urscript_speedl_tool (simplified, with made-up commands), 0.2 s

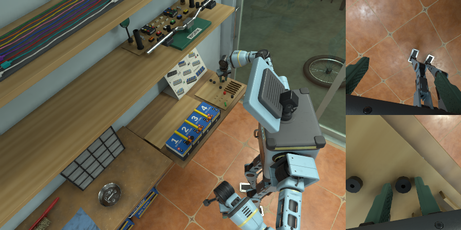R 229 1440 1421, -1 100 -1, 96 1 29, 36. L 80 1244 341, 0 100 0, -5 0 100, 104. Base. Camera 1474, -11 79 60, 99 14 0

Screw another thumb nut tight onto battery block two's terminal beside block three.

right: speedl(in_tool([0.000, 0.000, 0.007, 0.00, 0.02, 0.01]), a=5)
right: rq_move(255)
left: speedl(in_tool([0.000, 0.000, 0.000, 0.00, 0.00, 0.00]), a=5)
left: rq_move(14)
set_base([0.000, 0.000, 0.00])
